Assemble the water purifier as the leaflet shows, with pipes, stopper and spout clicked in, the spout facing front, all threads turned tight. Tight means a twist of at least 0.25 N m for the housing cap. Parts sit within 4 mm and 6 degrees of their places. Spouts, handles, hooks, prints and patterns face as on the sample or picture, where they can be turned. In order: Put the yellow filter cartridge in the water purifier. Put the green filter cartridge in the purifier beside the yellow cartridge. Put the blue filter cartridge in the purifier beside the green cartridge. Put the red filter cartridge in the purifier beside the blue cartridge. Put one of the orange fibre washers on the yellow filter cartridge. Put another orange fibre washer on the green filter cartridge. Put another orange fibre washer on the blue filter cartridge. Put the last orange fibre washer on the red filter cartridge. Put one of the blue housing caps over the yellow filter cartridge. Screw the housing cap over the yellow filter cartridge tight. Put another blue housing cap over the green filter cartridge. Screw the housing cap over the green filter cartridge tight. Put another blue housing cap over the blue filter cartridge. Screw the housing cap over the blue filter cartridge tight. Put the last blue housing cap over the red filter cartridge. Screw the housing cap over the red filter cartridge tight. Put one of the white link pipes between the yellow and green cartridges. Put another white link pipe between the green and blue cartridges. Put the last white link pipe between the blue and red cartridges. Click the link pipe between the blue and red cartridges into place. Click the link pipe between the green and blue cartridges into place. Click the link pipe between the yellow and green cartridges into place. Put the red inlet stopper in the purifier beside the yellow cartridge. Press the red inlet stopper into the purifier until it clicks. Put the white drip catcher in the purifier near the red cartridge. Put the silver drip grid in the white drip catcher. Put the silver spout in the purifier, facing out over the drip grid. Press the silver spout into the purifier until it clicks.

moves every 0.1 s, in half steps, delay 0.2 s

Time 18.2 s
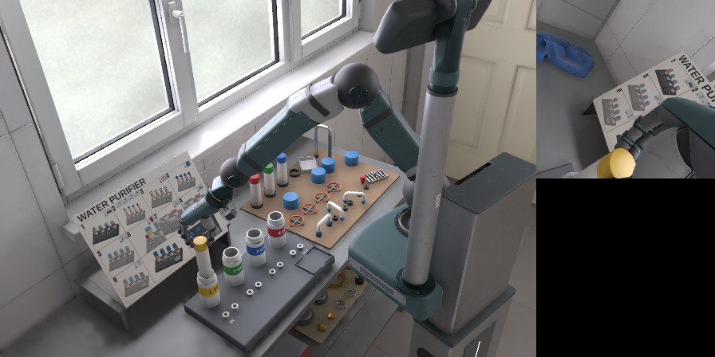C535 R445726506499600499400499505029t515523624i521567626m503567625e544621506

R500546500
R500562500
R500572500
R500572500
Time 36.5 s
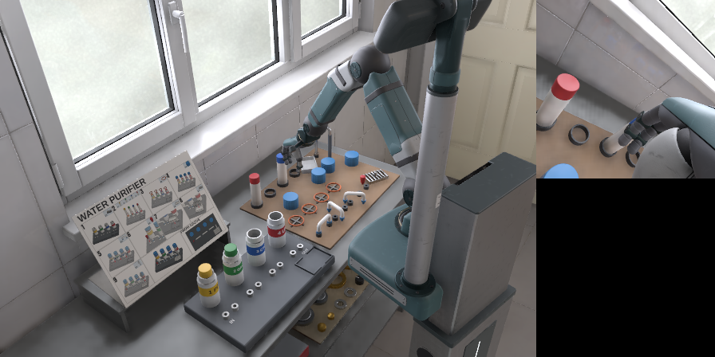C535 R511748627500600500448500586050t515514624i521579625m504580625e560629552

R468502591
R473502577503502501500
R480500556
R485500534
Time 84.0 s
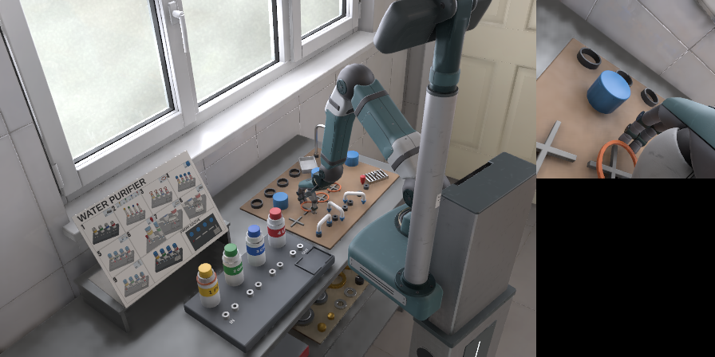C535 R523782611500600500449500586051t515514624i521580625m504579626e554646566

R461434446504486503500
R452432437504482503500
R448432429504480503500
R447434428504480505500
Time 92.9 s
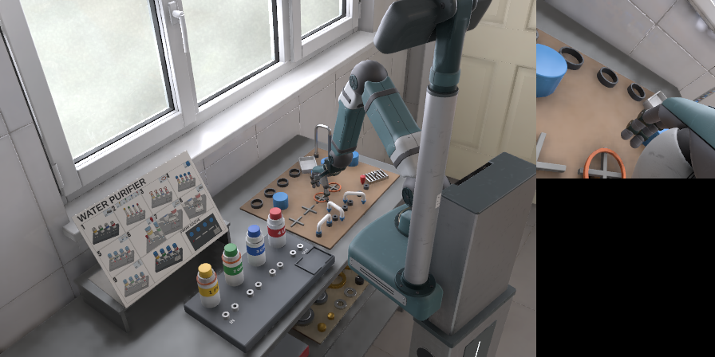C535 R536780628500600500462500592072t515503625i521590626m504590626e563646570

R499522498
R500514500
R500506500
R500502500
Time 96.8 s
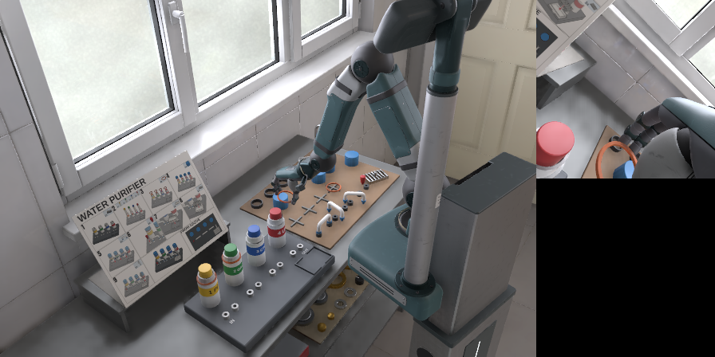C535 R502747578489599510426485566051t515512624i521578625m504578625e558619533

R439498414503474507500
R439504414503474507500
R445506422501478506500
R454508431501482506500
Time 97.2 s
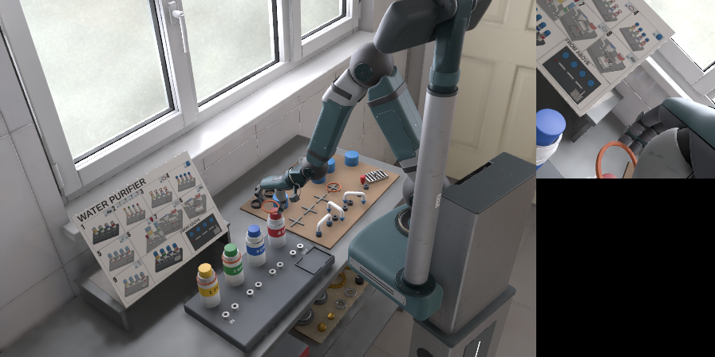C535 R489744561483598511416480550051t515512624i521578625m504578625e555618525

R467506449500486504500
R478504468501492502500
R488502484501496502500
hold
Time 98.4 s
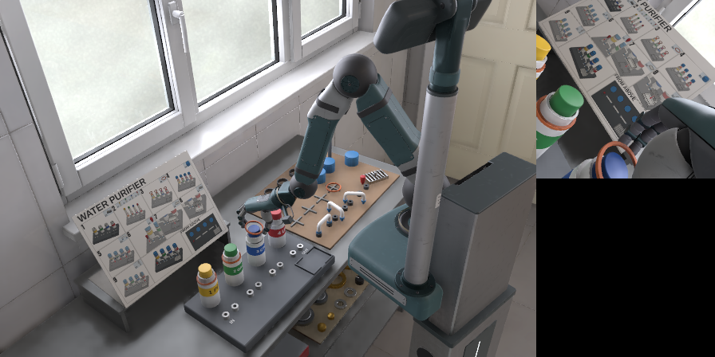C535 R478750545481597511408478532051t515512624i521578625m504578625e545622522

R498510501
R495504503499500498500
R493502503497500490500
R493504503492500479500
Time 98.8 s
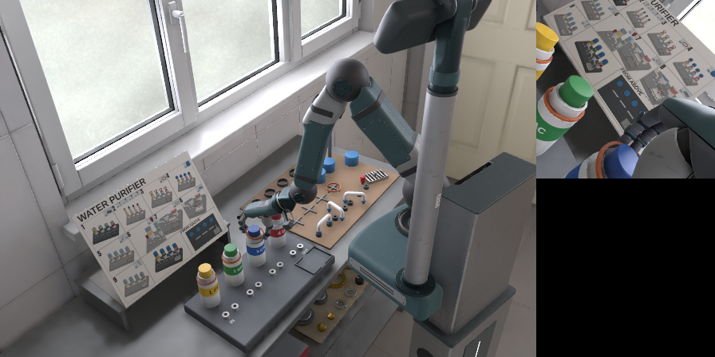C535 R478754545481597511408478531051t515512624i521578625m504578625e542625523

R495504503491500476500
R495506503491500476500
R496516502493500481500
R500524500495500489500
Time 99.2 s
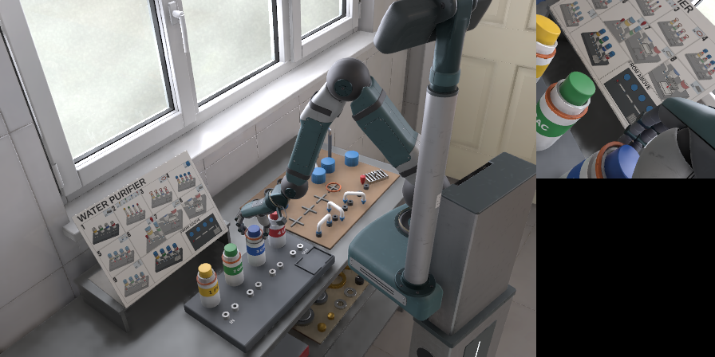C535 R477755545493600507406492532051t515512624i521577625m504577625e543624523

R500518500
hold
R502500499500500500500
hold
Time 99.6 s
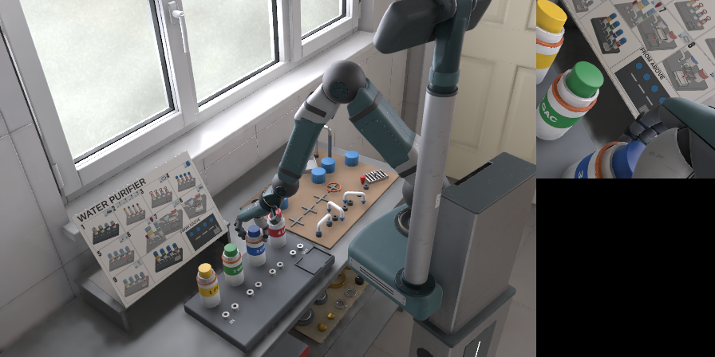C535 R477759545503600503405502532051t515512624i521577625m504577625e540626524

Rt500509499i500496499m501497499
Rt500503500i500499500m500499500
Rt500499500i500501500m500501500
Rt500497500i500503500m500503500
Rt500495500i500505500m500505500
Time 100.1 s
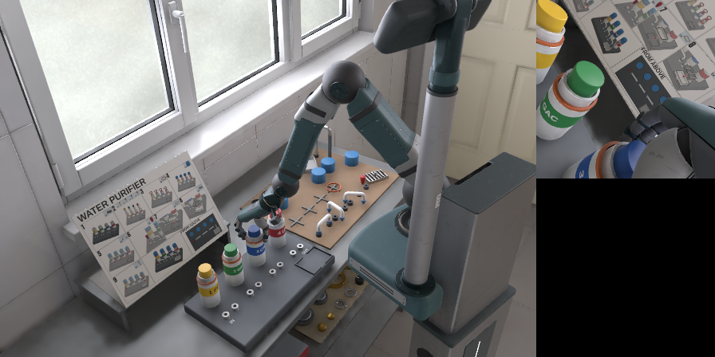C535 R477759545503600503405502532052t515511624i521578625m504578626e540626524

Rt500492500i500509500m500510500
Rt500496500m500507500
Rt500499500
R500498500
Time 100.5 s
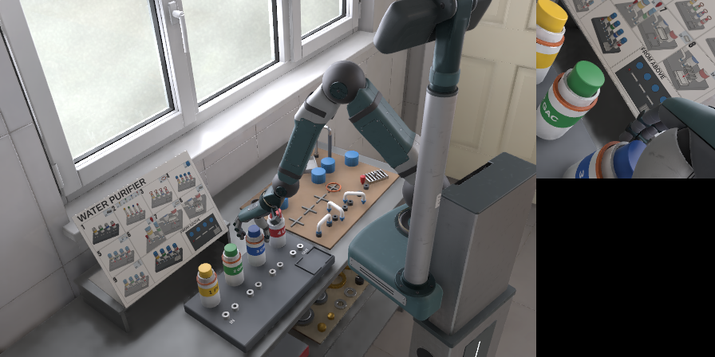C535 R477759545503600503405502532066t515505624i521585625m504586626e540626524

R500490500t500501500
R501482502
R502468504
R505458506500502500500
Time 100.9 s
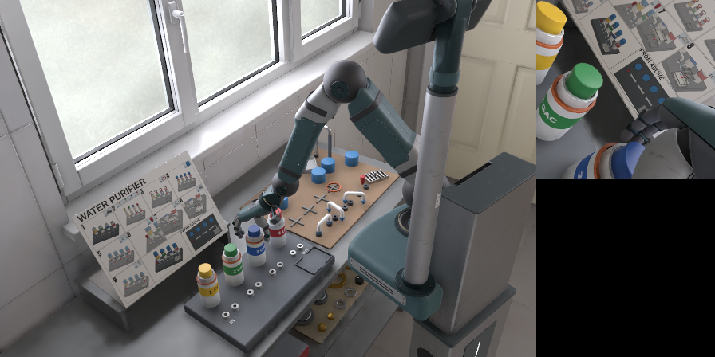C535 R477757545503600503405502532068t515505624i521588625m504588625e541626523

R517454521500506500500
R530458539498512501500
R542468560499520503500
R554482576499526503500
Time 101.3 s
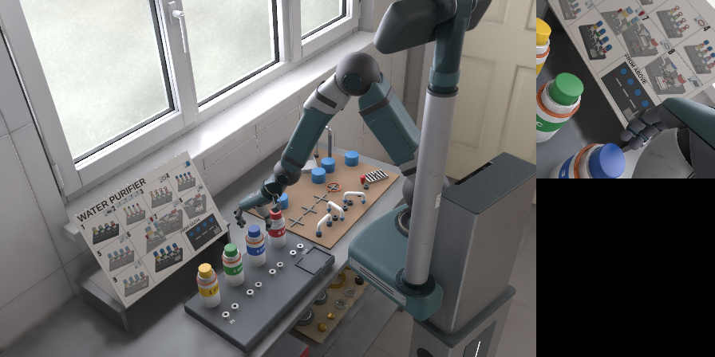C535 R479749547503600503406502534067t515505624i521588625m504588625e548621522

R561494586499528503500
R565504589499530503500
R568516590498530501500
R568526590498530501500
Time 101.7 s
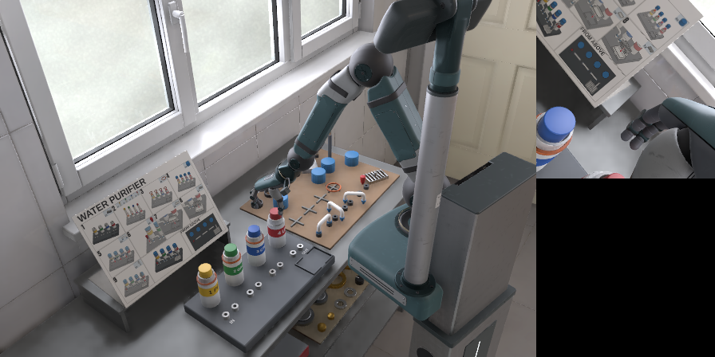C535 R491745564501600501415500553068t515505624i521588625m504588625e556618525

R566534590501530502500
R566540590502528504500
R567542588501528502500
R567540588501528502500
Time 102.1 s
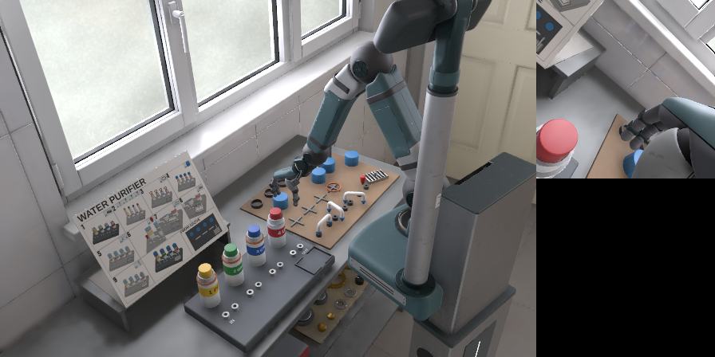C535 R505751583499600500430500571067t515505624i521588625m504588625e558620535

R567540588501528502500
R567542588501528502500
R567542588502526504500
R569540587502526504500
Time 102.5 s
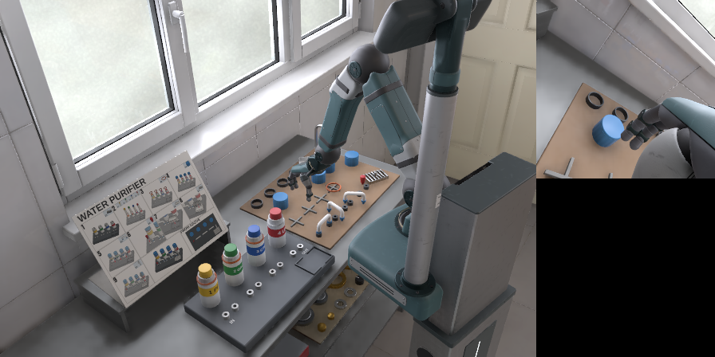C535 R518760601497600500446499584068t515505624i521588625m504588625e559626548

R568540585501524502500
R568540585501524502500
R566540586502522504500
R565540584504522503500
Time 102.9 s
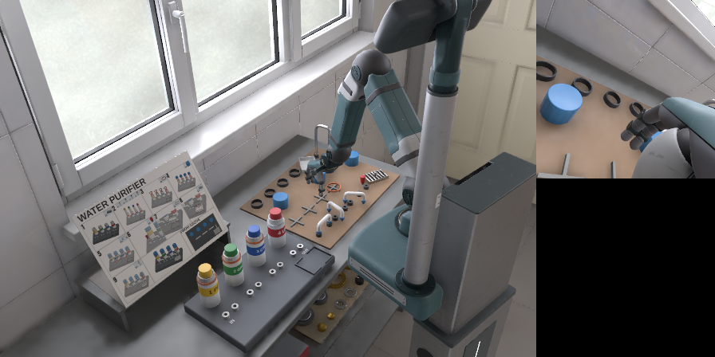C535 R532769620495600500463498593067t515505624i521588625m504588625e563635560

R561536575504518503500
R551530564501516502500
R537522544501512502500
R525514528
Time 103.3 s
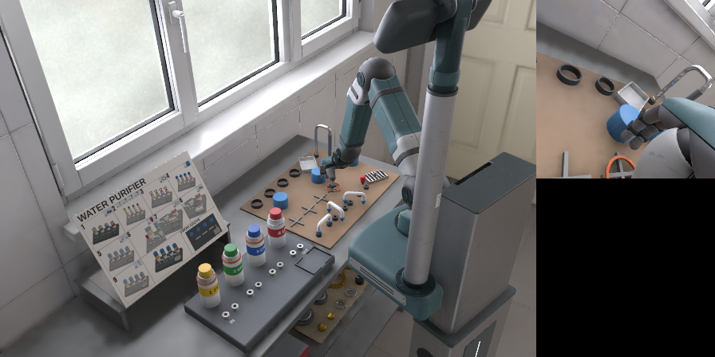C535 R544777637493600502478496598067t515505624i521588625m504588625e568645571

R513506514502502499500
hold
hold
hold
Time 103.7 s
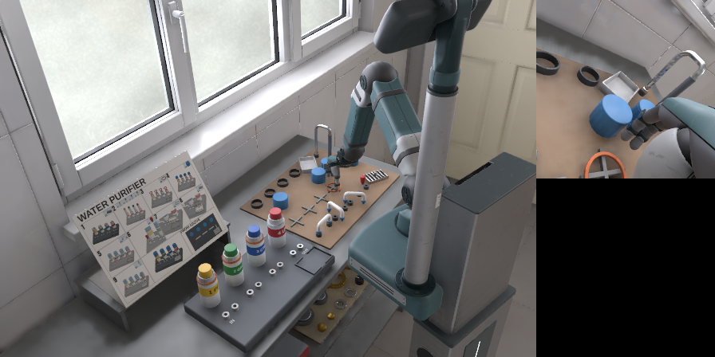C535 R549779642493600503482496598067t515505624i521588625m504588625e571649575

R500508500
R500516500
R500524500
R500528500
R500524500
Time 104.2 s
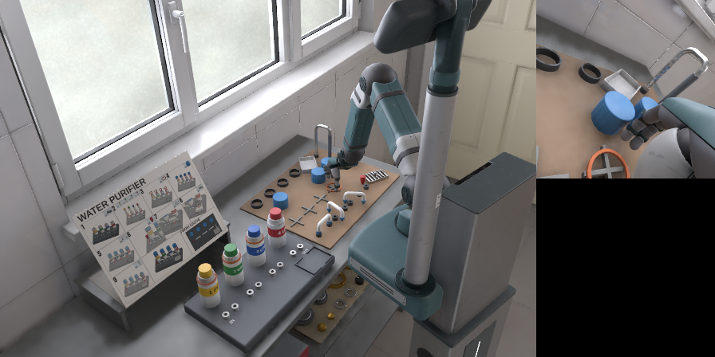C535 R549782642493600503482496598067t515505624i521588625m504588625e571651576

R500514500
hold
hold
hold
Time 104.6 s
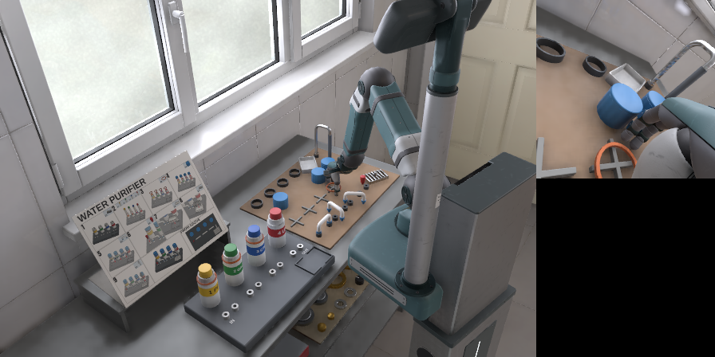C535 R549786642493600503482496598067t515505624i521588625m504588625e570655578

Rt500505500i500494500m500495500
hold
Rt500505500i500494500m500495500
R501502502t500505500i500494500m500495500
Rt500505500m500495500
Rt500505500i500495500m500495500
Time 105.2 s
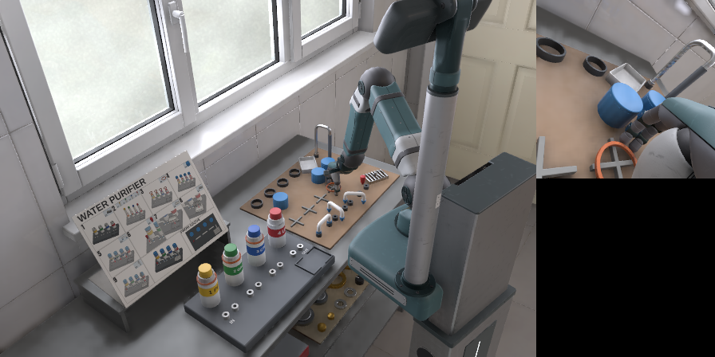C535 R549786642493600503482496598060t515508624i521582625m504583626e570654578

Rt499500500i500495500m500494500
Ri500501500m500494500
Ri500501500m500494500
Rt500505500i500498500m500500499
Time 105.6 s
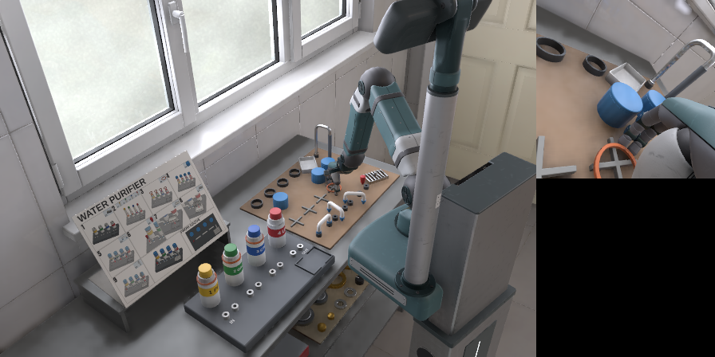C535 R549786642493600503483496598053t515508624i521576625m504576626e571655578

Rt500510500i500495500m501499499
Rt500514499i500493499m501498498
Rm500497499
R498498501i500494499m500495499
R498490501
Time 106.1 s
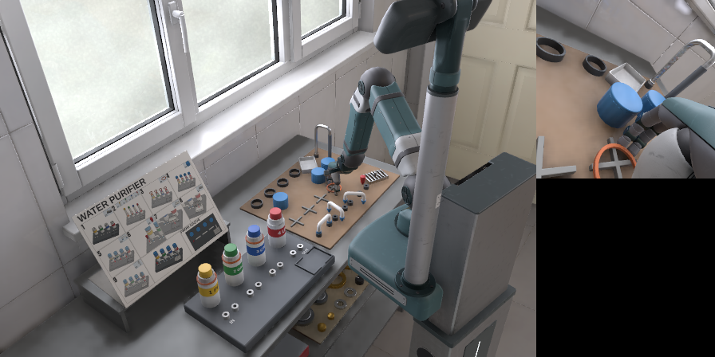C535 R549786642493600503483496598052t515509624i521575625m504575625e571655578

R496478497i499493499
R492468488501498502500
R483458473503496501500
R470454457503492501500
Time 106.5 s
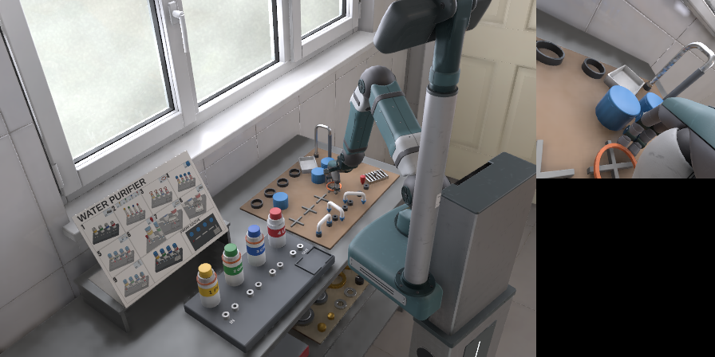C535 R549784642493600503482496598051t515510624i521575625m504575625e571653577

R458456440505488502500
R447458428505484502500
R445460422505482502500
R441460420506482504500
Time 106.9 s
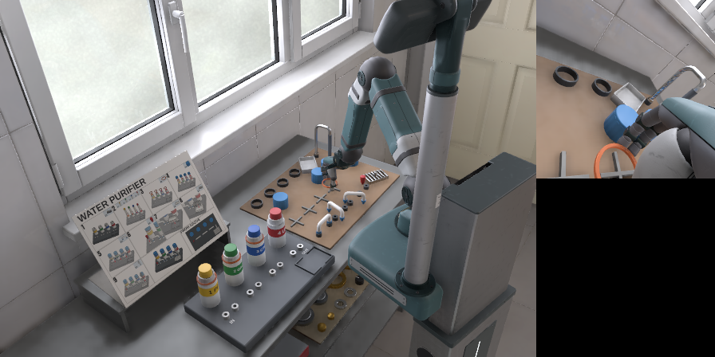C535 R542774633491599506477492597051t515510624i521575625m504575625e568643570

R441462420506482504500
R440462418506480504500
R440460418504480505500
R440460418504480505500
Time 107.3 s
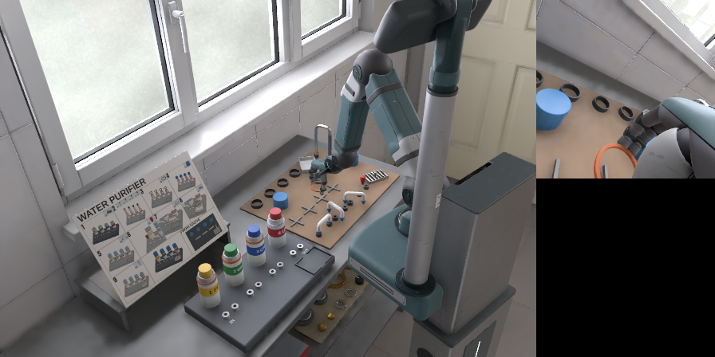C535 R531765616489599510464487592051t515510624i521575625m504575625e563634559

R440462418504478505500
R440462418504476505500
R440462418504476505500
R440462418504476505500
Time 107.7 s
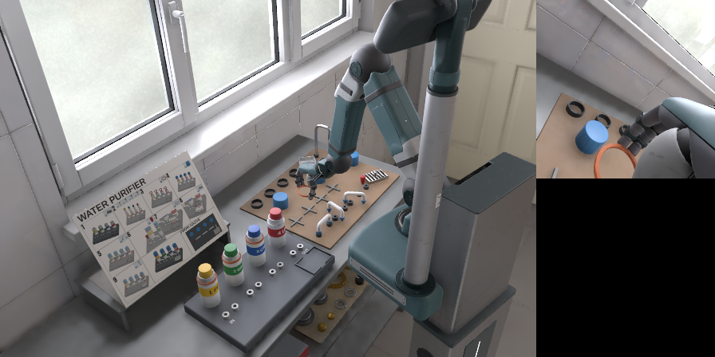C535 R518756598484598512450481585051t515510624i521575625m504575625e559626548

R439466416504476505500
R439472416503476507500
R445482422503478507500t502512499i500493499
R453490434503480505500
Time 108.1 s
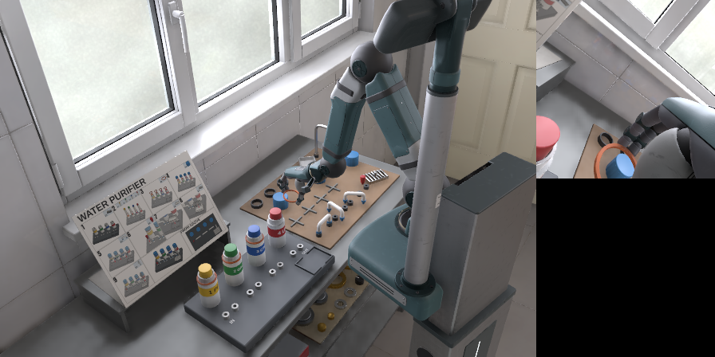C535 R506748580479597513436476574051t515510624i521575625m504575625e558620536

R464496453502484504500
R476500469501490502500
R488502484
hold
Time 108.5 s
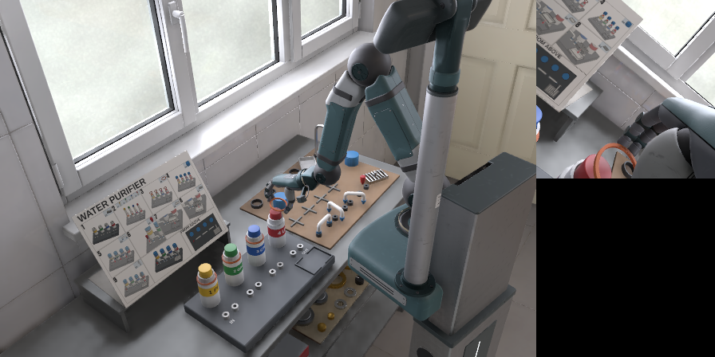C535 R496745567473596512427472563051t516510624i521575625m504575625e555619529

R498500496t499512499
hold
hold
hold
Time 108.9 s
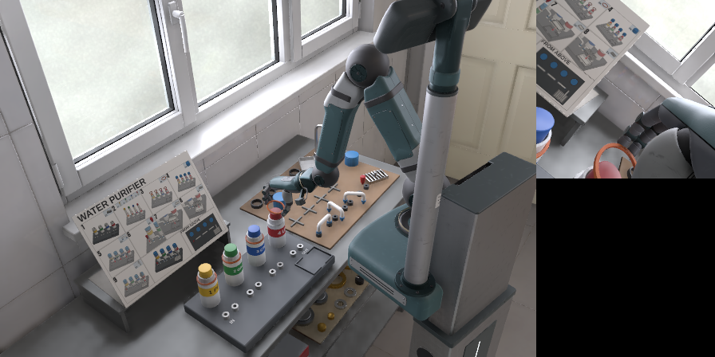C535 R495745565473596511426472561050t516510624i521575625m504575625e554619529

R501510502501498497500
R499520503502496495500
R498528501
R502530499
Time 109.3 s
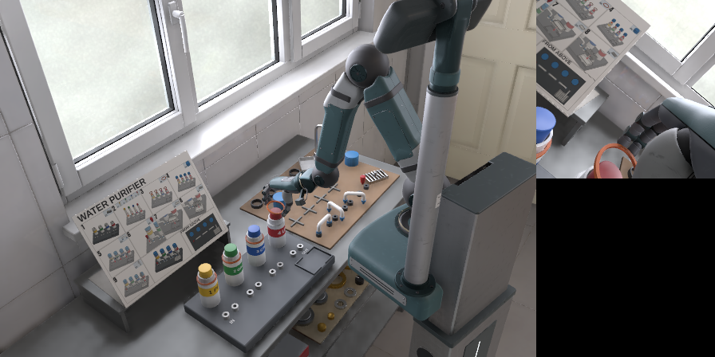C535 R495746565474596511426472561051t515510624i521575625m504575625e554620529

R502524499
R500516500
R498508501
R495504504499500498500
